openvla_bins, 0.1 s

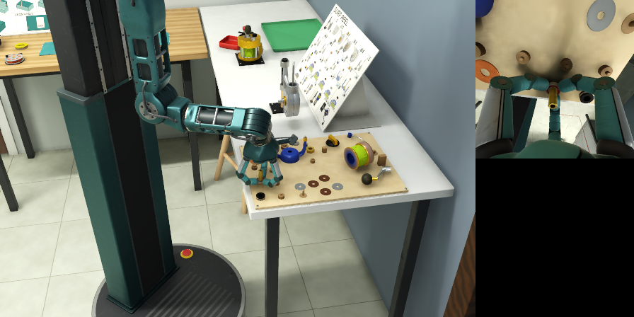R 65 66 1419, 3 82 57, -21 57 -80, 19, tips 0 -19 136, 13 8 135, -16 9 136. Base. Camera 883, -3 -82 -57

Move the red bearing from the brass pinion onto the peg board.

128 125 126 128 128 128 7 128 128 128 128 128 128 128 128 128 128 128 128
